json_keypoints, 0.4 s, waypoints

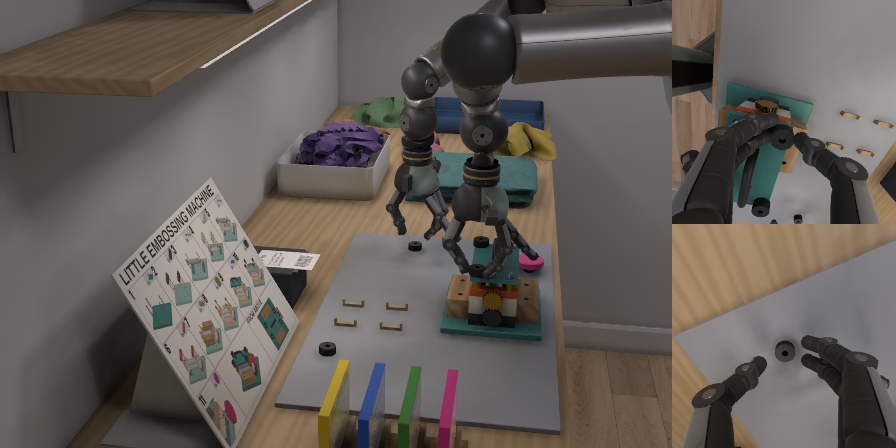R 561 -279 52, 0 0 -100, -96 28 0, 39, tips 0 -29 145, 23 28 146, 0 28 147, -23 100 131. L 413 72 132, 0 0 -100, 98 20 0, 24, tips 0 20 144, 23 -15 146, 0 -22 146, -23 -99 132. Base. Camera 337 1568 765, 19 -92 -35, -98 -21 -1
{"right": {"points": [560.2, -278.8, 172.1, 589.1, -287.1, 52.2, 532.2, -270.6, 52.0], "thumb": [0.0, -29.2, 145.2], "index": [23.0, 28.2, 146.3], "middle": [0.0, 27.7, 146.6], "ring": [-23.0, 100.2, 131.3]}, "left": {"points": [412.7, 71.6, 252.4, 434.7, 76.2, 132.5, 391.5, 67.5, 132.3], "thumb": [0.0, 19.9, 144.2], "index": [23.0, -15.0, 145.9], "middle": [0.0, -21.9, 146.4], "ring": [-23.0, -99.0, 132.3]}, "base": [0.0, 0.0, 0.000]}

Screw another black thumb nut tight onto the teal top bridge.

{"right": {"points": [560.0, -278.7, 172.1, 588.8, -287.0, 52.2, 532.1, -270.6, 52.0], "thumb": [0.0, -28.8, 145.1], "index": [23.0, 28.3, 146.2], "middle": [0.0, 27.1, 146.5], "ring": [-23.0, 102.8, 128.8]}, "left": {"points": [413.4, 69.7, 252.4, 425.5, 62.3, 132.5, 401.9, 77.4, 132.4], "thumb": [0.0, 10.7, 140.5], "index": [23.0, -8.3, 143.3], "middle": [0.0, -12.7, 143.7], "ring": [-23.0, -90.1, 138.8]}, "base": [0.1, 0.1, 0.000]}
